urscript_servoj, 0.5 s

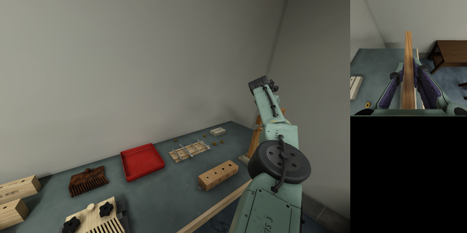R joints 44 111 -79 30 57 -75 -138, 911 -467 1144, 42 -65 -63, -83 -55 1, 19. Torso joints 604. Base. Camera 249 8 1371, 93 8 -37, 8 -100 0
servoj([0.7666, 1.9345, -1.3816, 0.5222, 0.9971, -1.3171, -2.4151])
rq_move(215)
set_torso([0.604])
set_base([0.000, 0.000, 0.0000])

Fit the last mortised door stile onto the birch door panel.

servoj([0.7896, 1.9145, -1.3709, 0.5658, 0.9784, -1.3098, -2.3875])
rq_move(255)
set_base([0.000, 0.000, -0.0001])
